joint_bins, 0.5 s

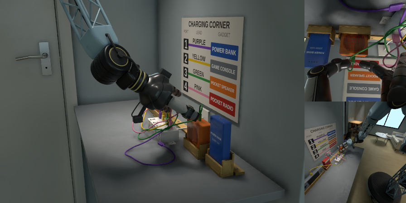R joints -58 67 -37 110 -8 -44 -47, 785 371 121, 75 34 -57, -41 91 0, 20, tips 0 -23 157, 30 124 158, 0 20 159, -30 123 158. Torso joints 633. Camera 773 -483 393, -11 96 -27, 99 11 -2

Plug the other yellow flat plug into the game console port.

132 130 129 120 126 133 129 27 128 129 128 128 129 127 128 127 129 128 129 128 128
